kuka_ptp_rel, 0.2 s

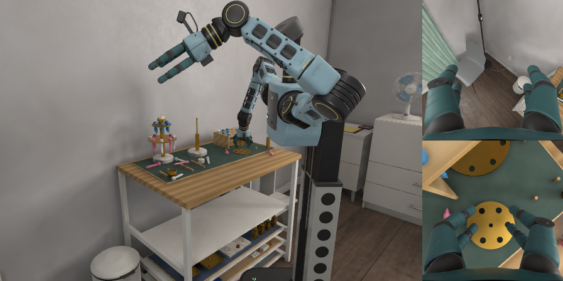R joints 2 121 -72 120 41 -32 -127, 171 -607 56, -1 -44 -90, -100 -2 2, 54, tips 19 -35 131, 19 35 131, -19 34 131, -19 -35 131. L joints 26 105 15 105 -81 70 -70, 484 428 567, 84 0 -54, 0 -100 0, 112, tips 19 66 131, 19 -66 131, -19 -66 131, -19 66 131. Torso joints 736. Base. Camera 357 1202 606, 1 -96 -28, -100 -1 0

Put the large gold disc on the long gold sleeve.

R: PTP_REL {A1 -0.12, A2 0.23, A3 0.02, A4 0.12, A5 -0.43, A6 0.18, A7 0.47}
R: GRIP(53.6)
L: PTP_REL {A1 -0.24, A2 0.26, A3 0.21, A4 -0.19, A5 0.25, A6 -0.07, A7 -0.08}
SET_torso({t1 -1.1})
